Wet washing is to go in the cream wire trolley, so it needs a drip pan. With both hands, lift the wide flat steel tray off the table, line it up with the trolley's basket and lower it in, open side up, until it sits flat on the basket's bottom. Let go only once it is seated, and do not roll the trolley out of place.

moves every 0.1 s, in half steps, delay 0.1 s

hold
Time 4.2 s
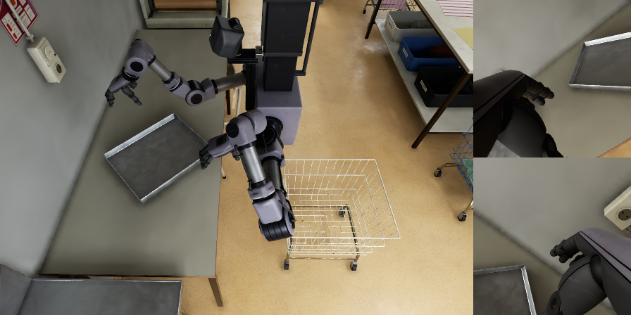C553 R385711483500600500400500502096t515488623i526605624m505606625r484606622l460602603e452726514 L487711411500600500600500499096t515512623i526395624m505394625r484394622l460398603e531710348

B499501499
B497501496
B496502495
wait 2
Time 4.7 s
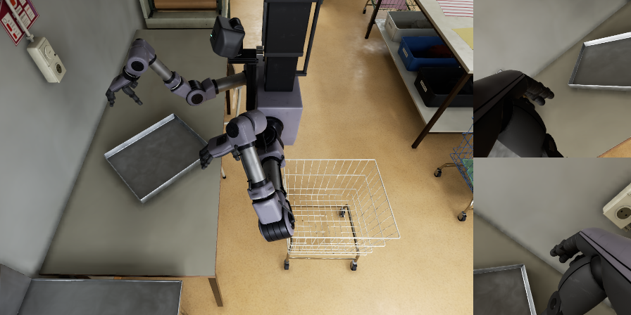C553 R386711484500600500400500502096t515488623i526605624m505606625r484606622l460602603e453726514 L487711412500600500600500498096t515512623i526395624m505394625r484394622l460398603e531710348

hold
hold
hold
hold
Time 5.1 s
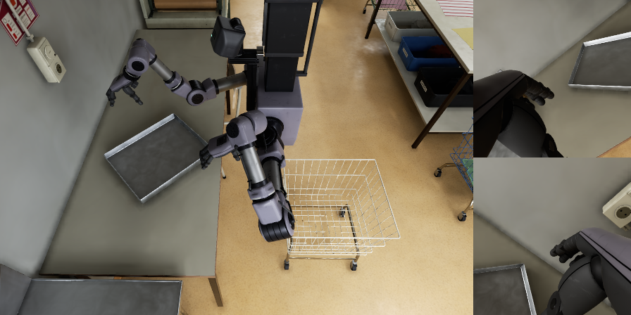C553 R386711484500600500400500503096t515488623i526605624m505606625r484606622l460602603e453726514 L487711411500600500600500498096t515512623i526395624m505394625r484394622l460398603e531710348

R500494500 L500494500e500494500
R500484500e500484500 L500484500e500484500
R500472500e500472500 L500472500e500472500
R500462500e500462500 L500462500e502462499
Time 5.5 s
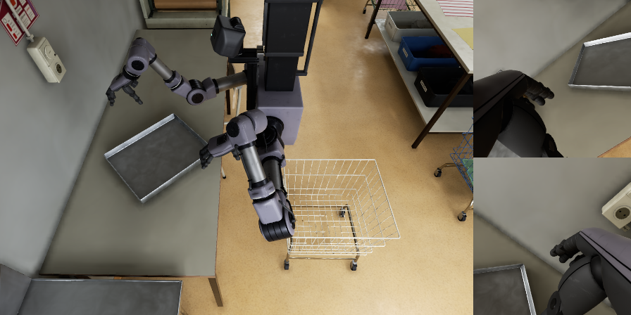C553 R386710484500600500400500502096t515488623i526605624m505606625r484606622l460602603e453724514 L487710411500600500600500498096t515512623i526395624m505394625r484394622l460398603e531708348

R500452500e498452501 L500452500e528442503
R500448500e499448502 L500448500e549430505
R500452500e499452502 L500452500e535438505
R500456500e500456500 L499456502e511452501
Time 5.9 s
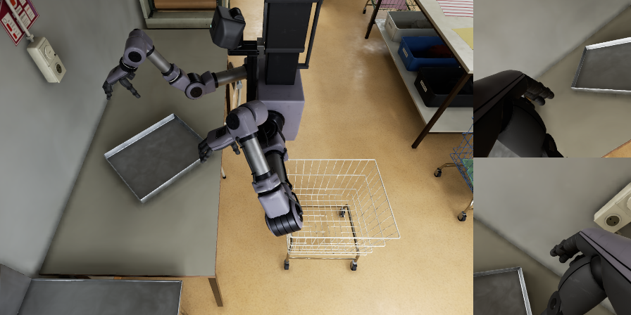C553 R386700484500600500400500502096t515488623i526605624m505606625r484606622l460602603e453715514 L487700411500600500600500498096t515512623i526395624m505394625r484394622l460398603e537697348

R498458501e500458500 L499456502e496458499
R500458500e500458500 L500456500e493460498
R500456500e500456500 L500456500e498458499
R500454500e500456500 L500456500e502454501
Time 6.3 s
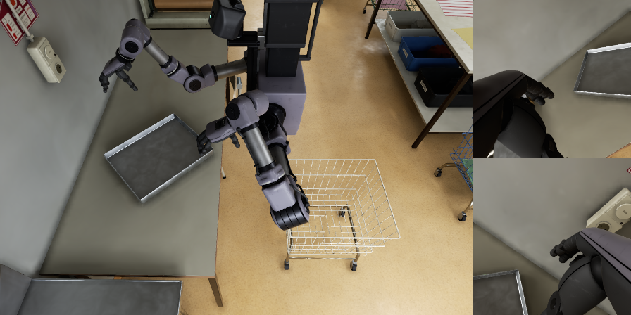C553 R386691484500600500400500503096t515488623i526605624m505606625r484606622l460602603e453705514 L487691411500600500600500498096t515512623i526395624m505394625r484394622l460398603e538687349

R500456500e500456500 L500456500e504454501
R500460500e500460500 L500458500e494462500
R500460500e500460500 L500458500e491462498
R500456500e500456500 L500456500e500456500
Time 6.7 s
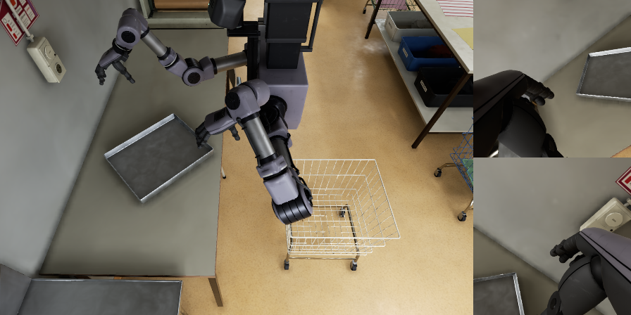C553 R386682484500600500400500503096t515488623i526605624m505606625r484606622l460602603e453696515 L487682411500600500600500498096t515512623i526395624m505394625r484394622l460398603e538678349

R500456500e500456500 L500456500e506454500
R500456500e500456500 L500456500e500456500
R500456500e500456500 L500456500e498456501
R500458500e500458500 L500458500e498458501
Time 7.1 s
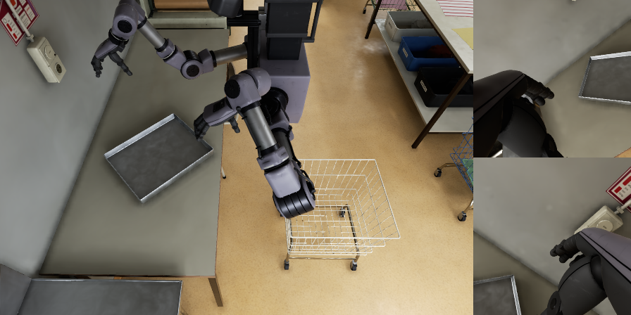C553 R386673484500600500400500503096t515488623i526605624m505606625r484606622l460602603e453687515 L487673411500600500600500498096t515512623i526395624m505394625r484394622l460398603e539669349

R500460500e501462498 L500462500e482468496
R500474500e503474497 L500474500e440492493
R500486500 L500486500e453500494
Le485498500
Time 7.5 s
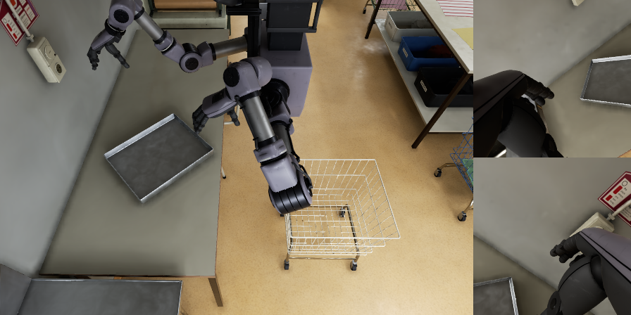C553 R386665484500600500400500503096t515488623i526605624m505606625r484606622l460602603e453679514 L487665411500600500600500498096t515512623i526395624m505394625r484394622l460398603e533663348

hold
hold
hold
hold
